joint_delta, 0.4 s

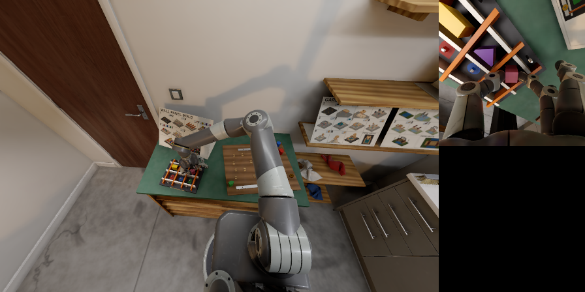R joints -3 77 61 98 -102 74 128, 462 387 918, 3 -4 -100, 59 -80 5, 22, tips 0 -25 176, 30 95 177, 0 21 178, -30 94 176. Torso joints 931. Base. Camera 14 164 1792, 60 6 -79, 9 -100 0

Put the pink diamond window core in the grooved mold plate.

R501496502501503502498508t500496500i500505498m500504500r500505497 B500500500
